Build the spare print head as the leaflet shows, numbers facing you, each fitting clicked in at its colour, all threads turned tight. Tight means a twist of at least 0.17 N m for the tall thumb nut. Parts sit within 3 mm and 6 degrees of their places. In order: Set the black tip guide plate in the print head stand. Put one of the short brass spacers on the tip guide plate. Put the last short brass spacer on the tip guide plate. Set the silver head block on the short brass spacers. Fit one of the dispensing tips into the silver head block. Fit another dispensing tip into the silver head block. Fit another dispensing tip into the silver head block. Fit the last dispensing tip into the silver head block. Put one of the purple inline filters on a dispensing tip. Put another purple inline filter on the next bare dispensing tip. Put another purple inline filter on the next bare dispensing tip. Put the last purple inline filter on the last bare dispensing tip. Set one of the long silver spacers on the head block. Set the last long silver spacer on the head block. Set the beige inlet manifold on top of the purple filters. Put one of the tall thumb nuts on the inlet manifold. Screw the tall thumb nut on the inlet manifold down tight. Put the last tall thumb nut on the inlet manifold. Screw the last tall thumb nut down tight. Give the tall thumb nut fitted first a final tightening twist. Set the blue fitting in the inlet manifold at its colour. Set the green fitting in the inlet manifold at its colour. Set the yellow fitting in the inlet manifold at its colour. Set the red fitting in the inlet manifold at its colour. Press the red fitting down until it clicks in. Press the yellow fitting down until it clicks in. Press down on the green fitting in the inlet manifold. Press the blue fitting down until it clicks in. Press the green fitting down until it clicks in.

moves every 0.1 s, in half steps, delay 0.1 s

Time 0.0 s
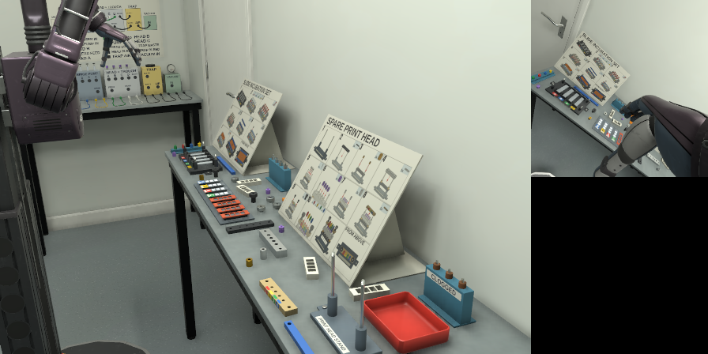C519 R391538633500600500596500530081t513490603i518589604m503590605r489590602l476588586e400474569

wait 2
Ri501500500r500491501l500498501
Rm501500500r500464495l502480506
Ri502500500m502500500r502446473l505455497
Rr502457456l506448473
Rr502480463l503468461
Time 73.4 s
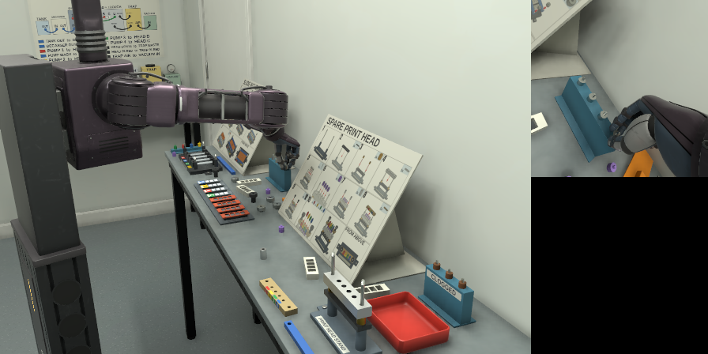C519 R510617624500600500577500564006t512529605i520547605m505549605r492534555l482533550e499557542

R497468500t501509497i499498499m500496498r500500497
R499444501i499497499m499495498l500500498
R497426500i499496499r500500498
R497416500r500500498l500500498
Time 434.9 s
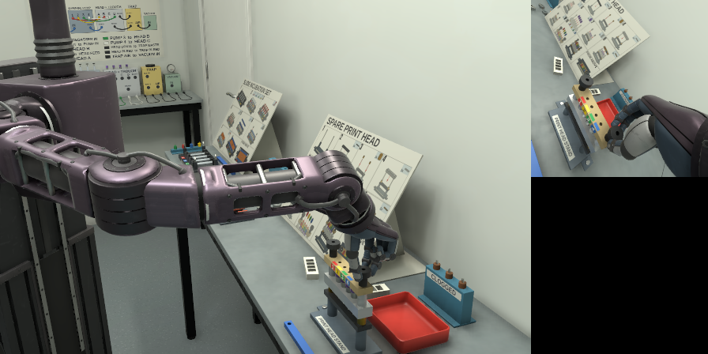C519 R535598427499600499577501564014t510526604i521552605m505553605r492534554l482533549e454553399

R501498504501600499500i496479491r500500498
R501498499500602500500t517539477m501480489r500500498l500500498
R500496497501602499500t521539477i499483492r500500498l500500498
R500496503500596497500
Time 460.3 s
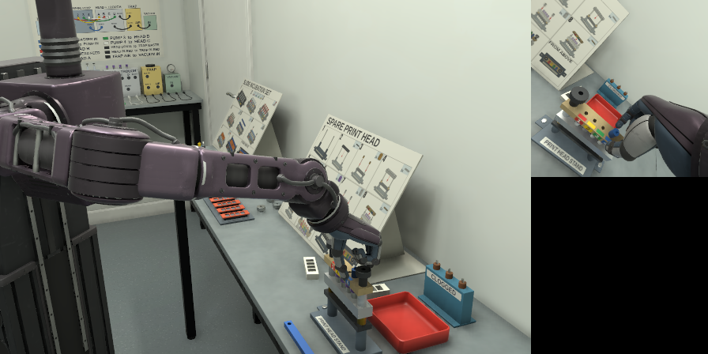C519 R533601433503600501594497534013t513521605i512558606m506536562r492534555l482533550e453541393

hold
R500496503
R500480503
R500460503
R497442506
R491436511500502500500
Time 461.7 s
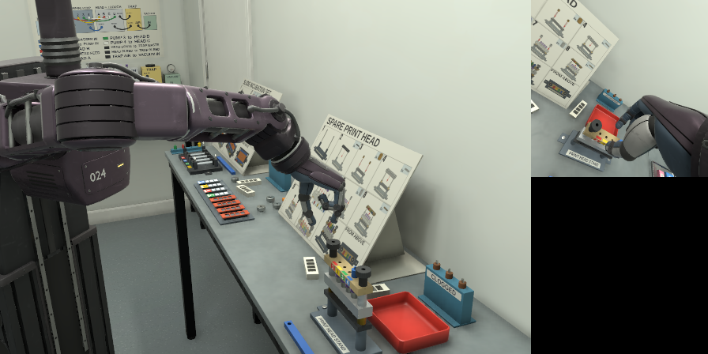C519 R520583447502600500599498515013t513521605i512558606m506536562r492534555l482533550e451526394

hold
hold
hold
B500502502
B499506507
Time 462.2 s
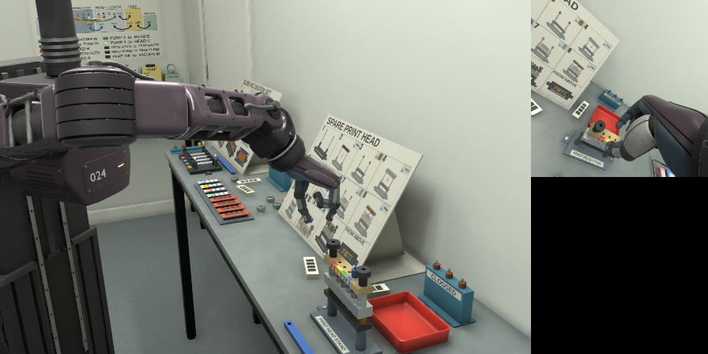C519 R519583448502600501599498514013t513521605i512558606m506536562r492534555l482533550e451525395

B497512515
R501498507 B495519523
B493525532
B491531540
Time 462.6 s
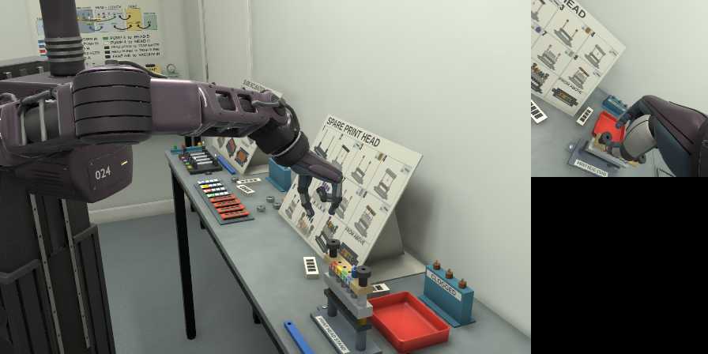C519 R521583457502600501598498518013t513521605i512558606m506536562r492534555l482533550e456525401

B490537547
B488542552
B486547558
B485551565
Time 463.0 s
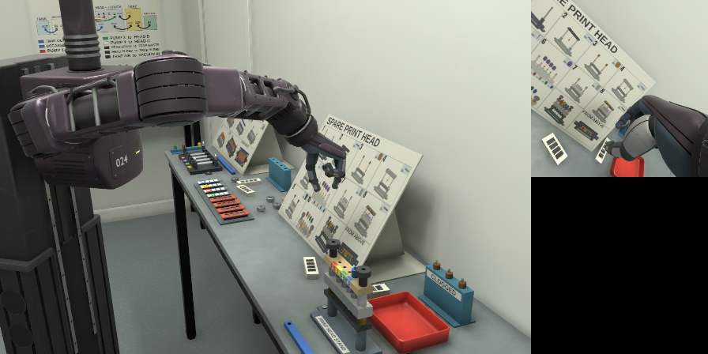C519 R527583490502600501595498531013t513521605i512558606m506536562r492534555l482533550e469525426

B484555570
B482558574
B481561577
B480563581
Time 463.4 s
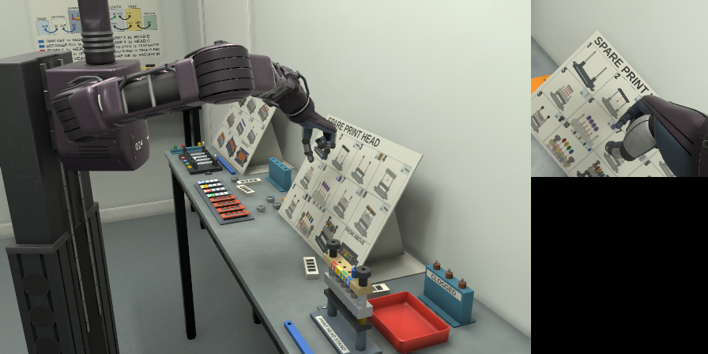C519 R526583541501600501587498549013t513521605i512558606m506536562r492534556l482533550e482525466

B479565583
B479566584
B479566584
B479566584
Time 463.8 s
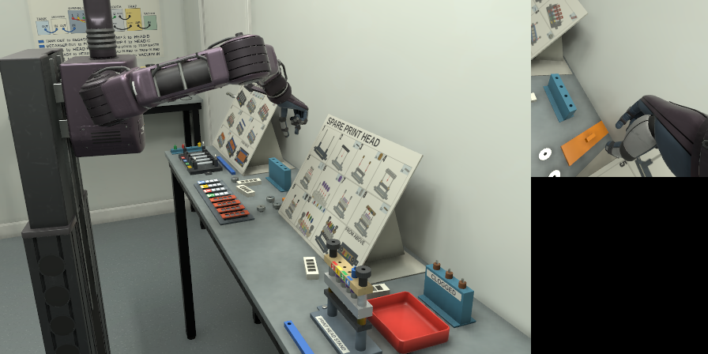C519 R511583600501600502572498569013t513521605i512558606m506536562r492534555l482533550e487525516

B479566584
B480565582
B480562580
B481559575
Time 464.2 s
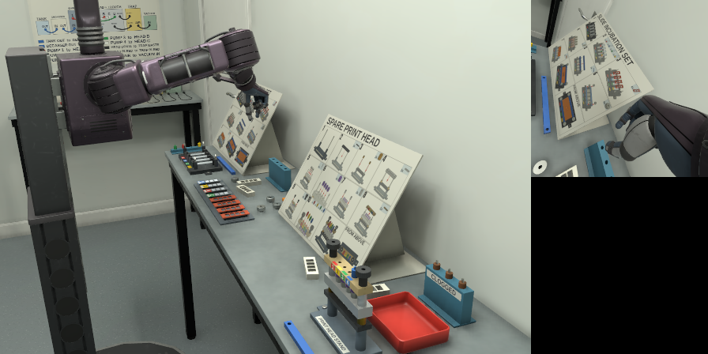C519 R482583654501600502553498585013t513521605i512558606m506536562r492534556l482533550e480525567

B483556571
B485553567
B486548562
B487543555
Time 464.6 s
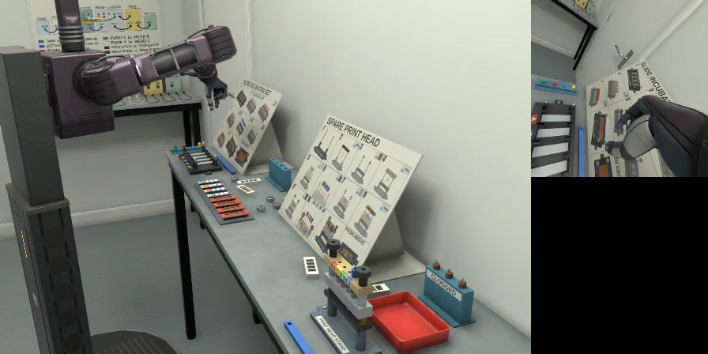C519 R447583694500600502534498594013t513521605i512558606m506536562r492534556l482533550e463525609

B489538549
B491533541
B493527533
B494521526
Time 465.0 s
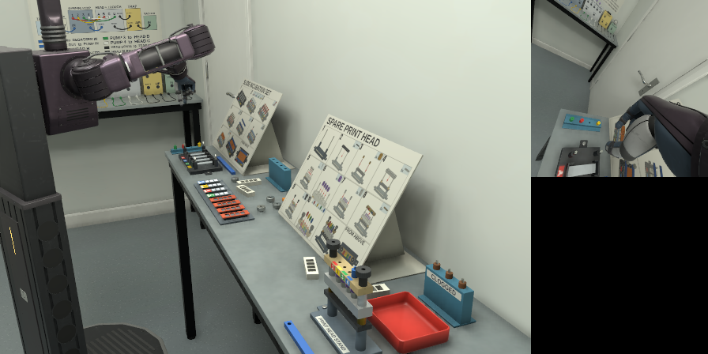C519 R418583717500600502519498598013t513521605i512558606m506536562r492534555l482533550e447525635

B496514518
B498508510
hold
hold
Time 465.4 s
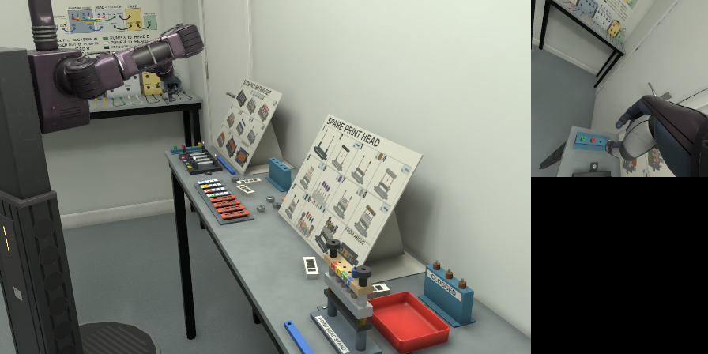C519 R405583725500600502513498599013t513521605i512558606m506536562r492534555l482533550e439525644

hold
hold
hold
R495518507500502500500
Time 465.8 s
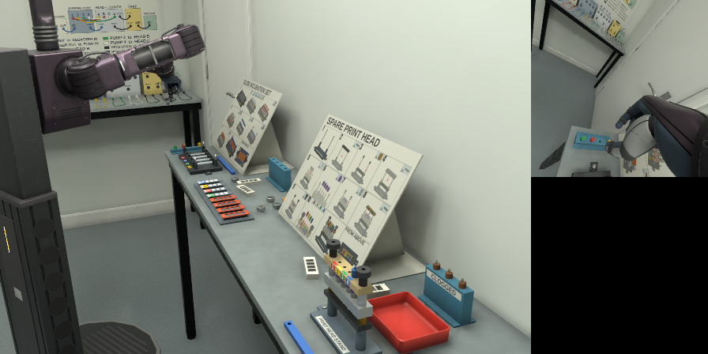C519 R406583724500600502513498599013t513521605i512558606m506536562r492534555l482533550e439525644

R497540511500506500500
R496566520499510499500
R496582525499514499500
R496594528497516500500e481558542
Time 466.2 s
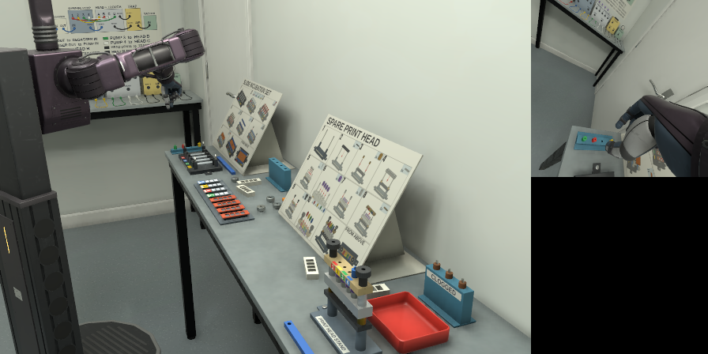C519 R406590726500600502517498599013t513521605i512558606m506536562r492534555l482533550e438530647

R494598529499518501500e475562544
R495594527500518500500e474564540
R495586524500516500500e476560533
R496574517499512499500
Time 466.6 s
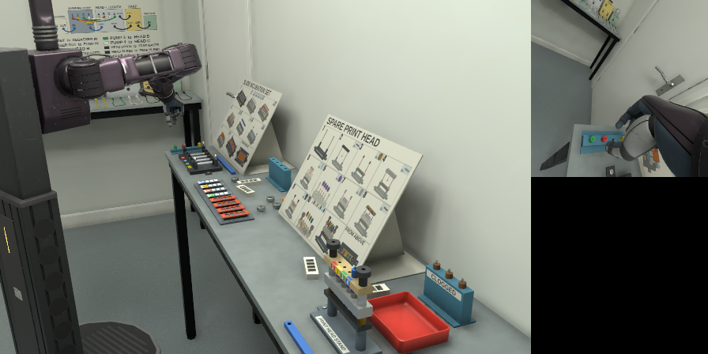C519 R406611732500600500529500596013t513521605i512558606m506536562r492534556l482533550e433544657

R497558514499508499500
R497544508501506499500
R497532506
R499518501
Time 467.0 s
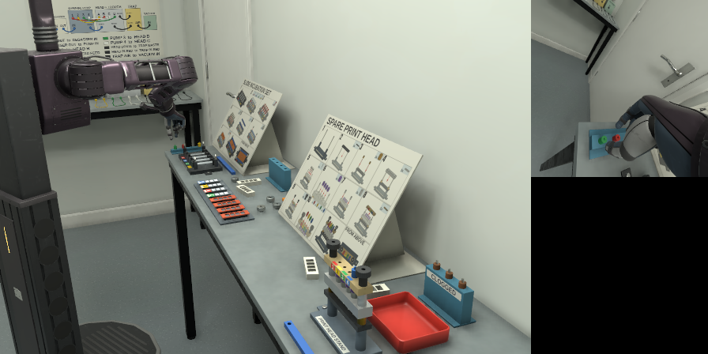C519 R405621735500600500534500594013t513521605i512558606m506536562r492534556l482533550e430550659

hold
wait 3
R499498499
R501498499
hold
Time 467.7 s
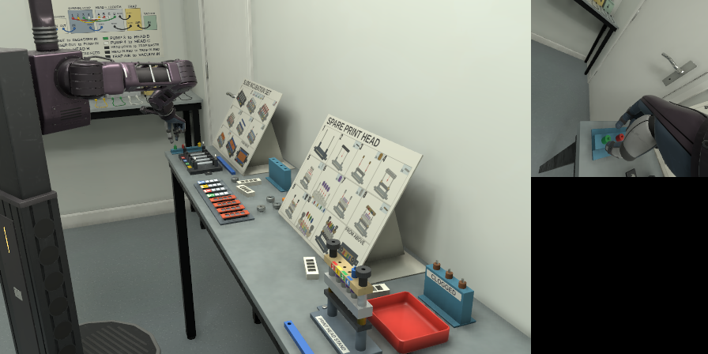C519 R405623735500600500535500594013t513521605i512558606m506536562r492534556l482533550e430552659

hold
hold
R496516498
R496532498497500500500
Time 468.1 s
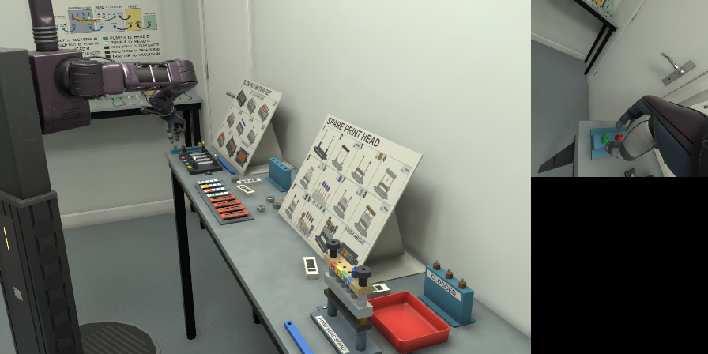C519 R406623735500600501535499594013t513521605i512558606m506536562r492534556l482533550e430552659

R496538498
R497530500
R497518500
hold
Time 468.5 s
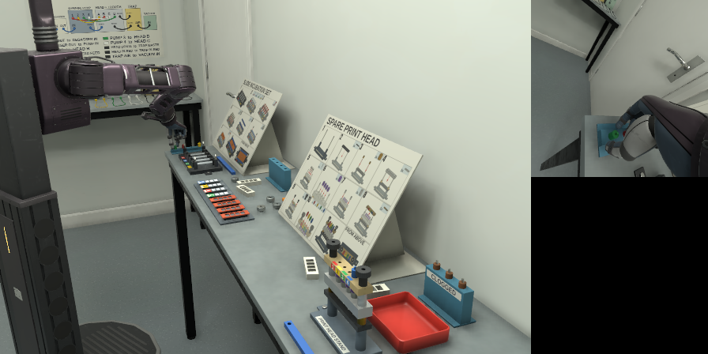C519 R406630735500600499535501594013t513521605i512558606m506536562r492534556l482533550e429557660

hold
hold
Rt500505500i500494500
hold
Rt500505500i501493500
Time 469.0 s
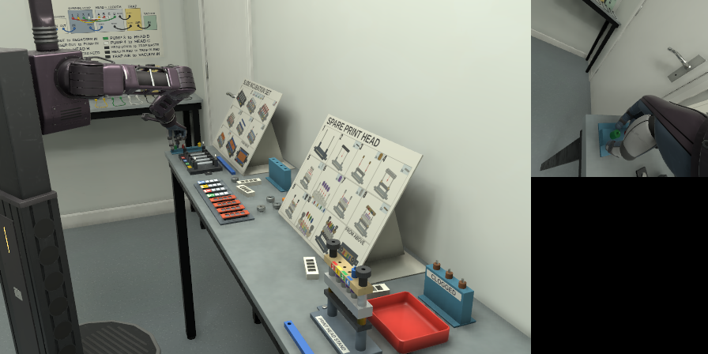C519 R406630735500600499535501594010t513523605i512555606m506536562r492534556l482533550e428557660

Rt500505500i501493500
Rt500505500i501493500
Rt500505500i501493499
Rt500503499
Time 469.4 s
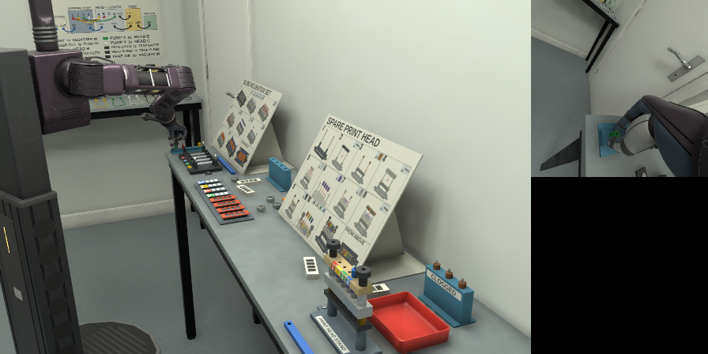C519 R406630735500600499535501594003t513528605i513549607m506536562r492534556l482533550e429557660

Rt501508497i502491496m500500499r500500499l500501499
Rt501511496i502487495m500500497r500500497l501500498
Ri502488495
R497490497t501512496m500500497l501500498e500488503
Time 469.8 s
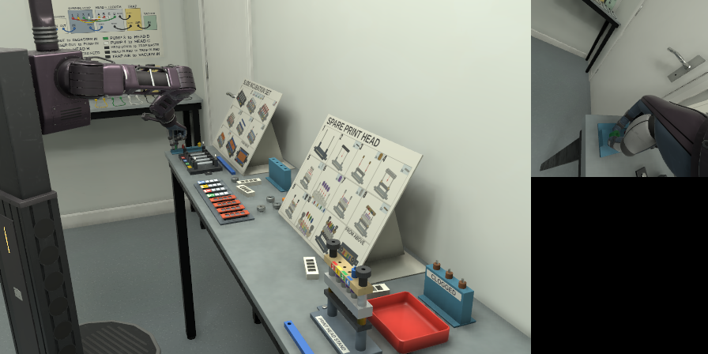C519 R406630735500600499535501594001t513528604i514548606m506536560r492534554l482533548e429557660

R497474497i502488496m500500497r500500498l501500498
R497448497r500500498
R495426491500496500500t502511497m500500497r500500498l500500498
R493404487500488500500e523434481
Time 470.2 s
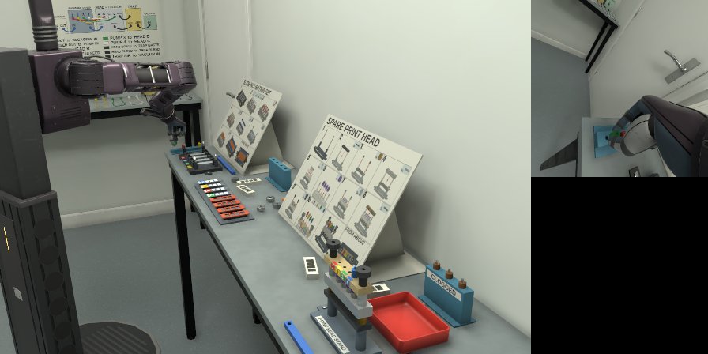C519 R406624734500600499535501594001t512529604i514548606m506537557r492534551l483533546e429554659

R492392480500484500500m500500498r500500498l500500498
R491388478500480500500e521418473
R490390477500480500500m500501498r500500498l500501499e517422471
R488398478500482500500e514428468
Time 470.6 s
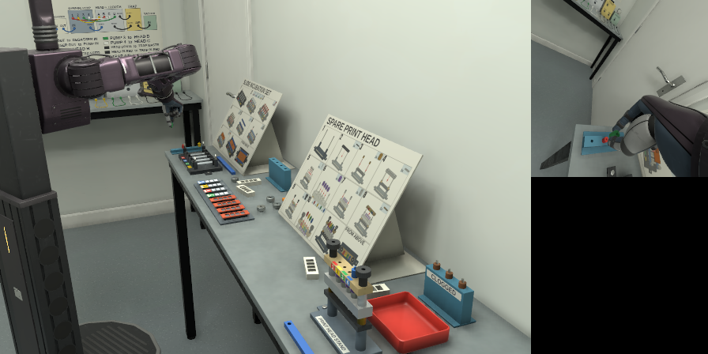C519 R405604731500600500524500597001t512528605i514548606m506537554r492533549l482533544e434540655

R490410480500484500500
R492428483499488501500
R493444487499492501500r500501499l500501499
R493462493
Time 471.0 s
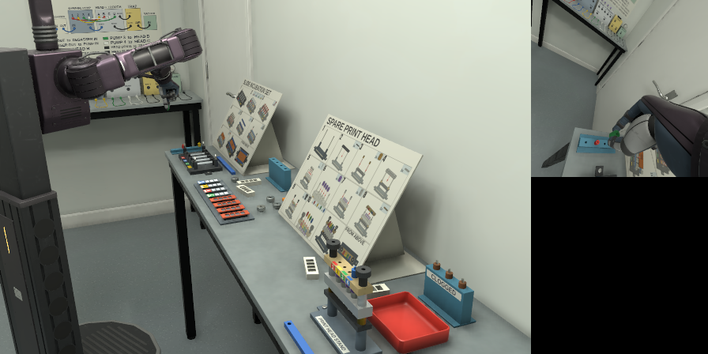C519 R403587727500600500514500599002t512528605i514548606m506538553r492533549l482534544e436528649

hold
hold
Rt503511497r500501499
hold
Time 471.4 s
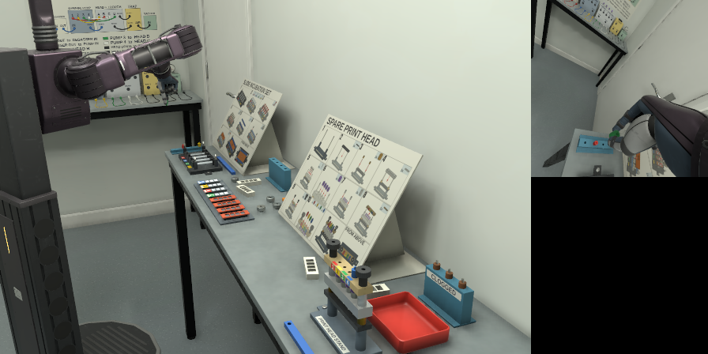C519 R403584726500600500513500599002t512528605i514548606m506538553r492534548l482535543e437526648

hold
hold
hold
hold
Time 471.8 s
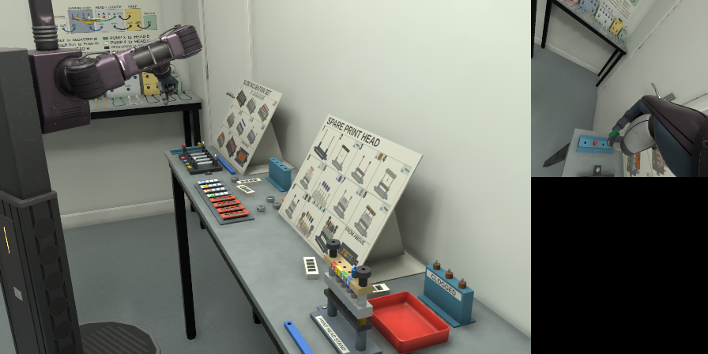C519 R403584726500600500513501599002t513528605i514548606m506538553r492535547l482535543e437526648

R497500500
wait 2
B500498498
B501494493
B503489485
B504482477
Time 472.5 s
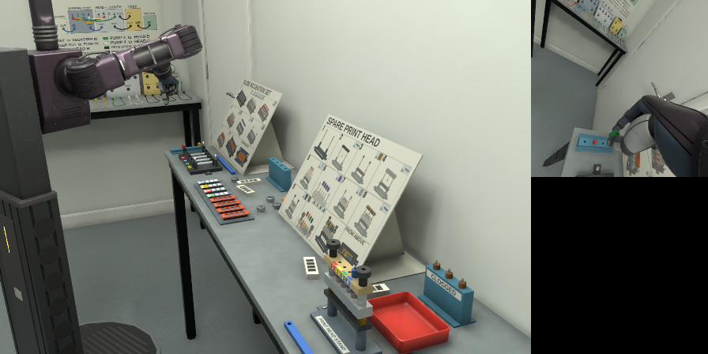C519 R404584726500600499514501599002t513528605i514548606m506538553r492535547l482535543e438526647

B505476469
B506469462
B507464455
B507459448
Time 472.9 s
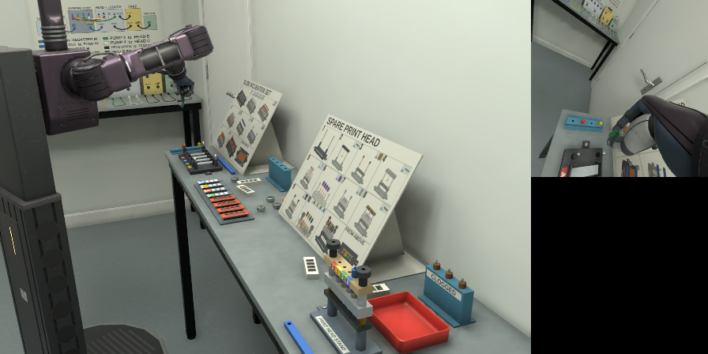C519 R422584714500600499523501597002t513528605i514548606m506538553r492535547l482535543e449526633

B508455442
B508450436
B509446432
B509443427
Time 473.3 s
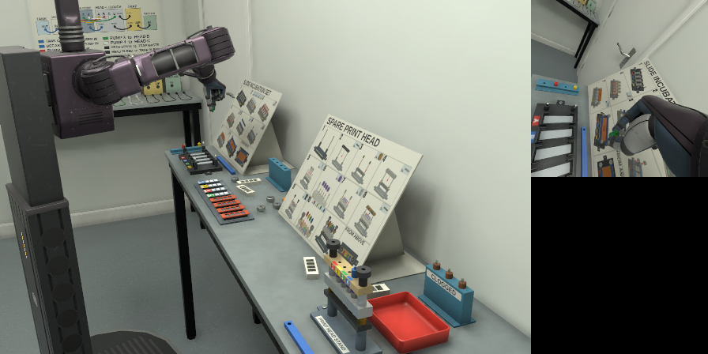C519 R459584683500600499541501591002t513528605i514548606m506538553r492535547l482535543e471526593

B510439423
B510437420
B510435418
B509433415
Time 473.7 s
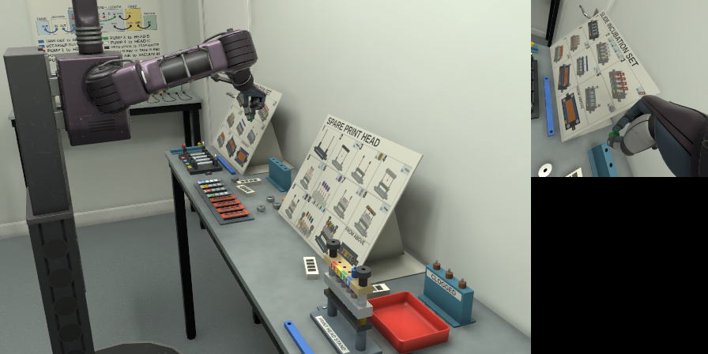C519 R489584644499600500559501581002t513528605i514548606m506538553r492535547l482535543e481526559

B509433416
B510433415
B510434416
B510435417
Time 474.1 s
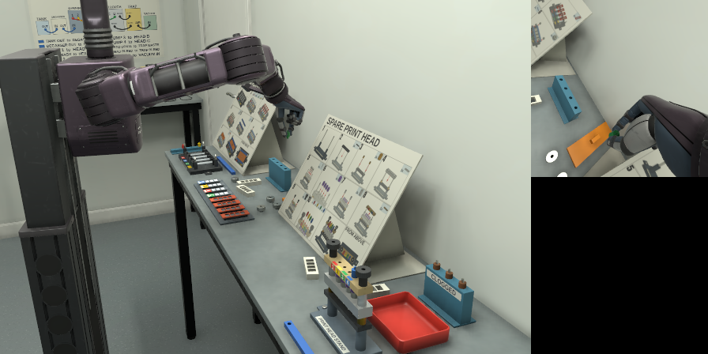C519 R514584588499600500577501564002t513528605i514548606m506538553r492535547l482535543e486526508

B510437420
B510440423
B509443428
B508446431
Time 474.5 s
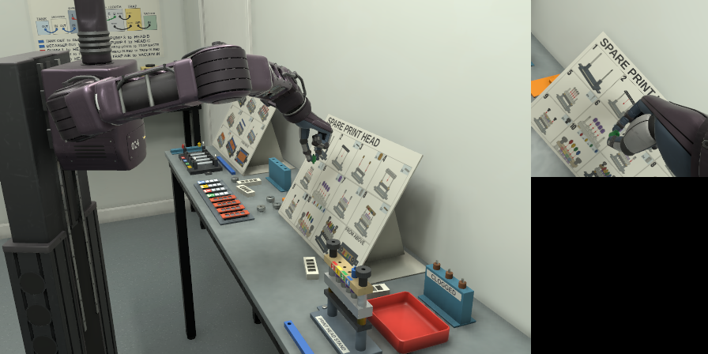C519 R525584530499600500590500544002t513528605i514548606m506538553r492535547l482535543e478526459

B508450436
Rt502512496i501489496r499501500 B508455442
B508459448
B507464455
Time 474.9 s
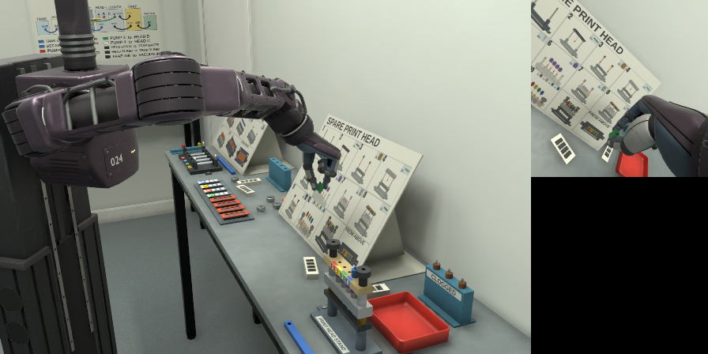C519 R523584483500600500597500525002t513528605i514548606m506538553r492535547l482535543e464526423

B506470463
B504477470
B503483477
B503489485
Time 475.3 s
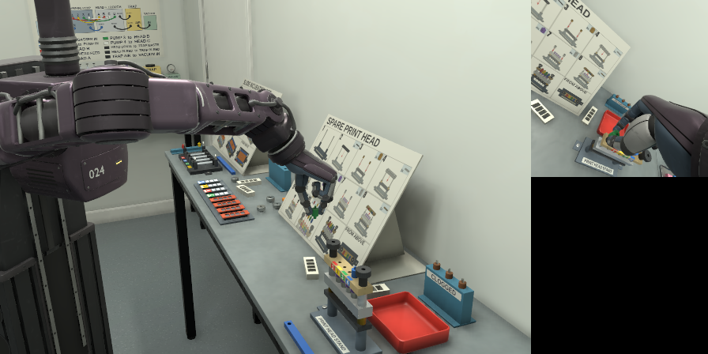C519 R518584455499600500599500514002t514529605i513548606m506538553r491536547l482535543e452526402

B502494493
hold
hold
hold
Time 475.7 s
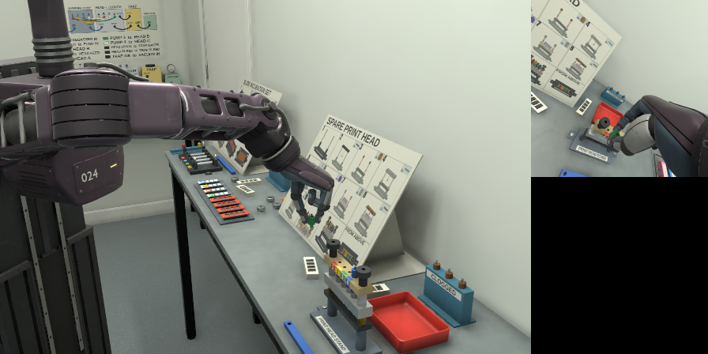C519 R517584449499600500599501511002t514529605i513548606m506538553r491536547l482535543e449526397

hold
hold
hold
hold
